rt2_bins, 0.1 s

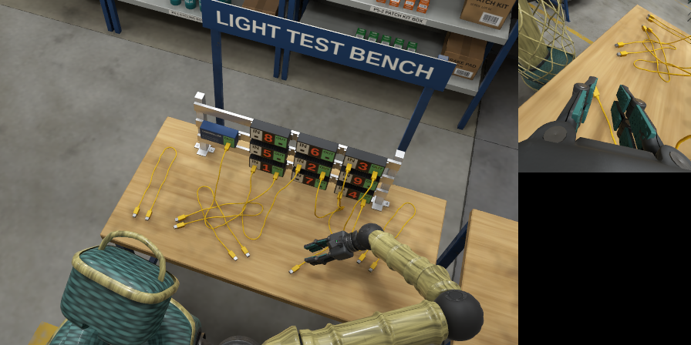R 567 -415 925, -6 73 -68, 99 10 2, 36. Base. Camera -191 -264 2591, 54 4 -84, 11 -99 3

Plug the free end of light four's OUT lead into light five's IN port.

0 124 135 121 124 127 154 173 128 128 128
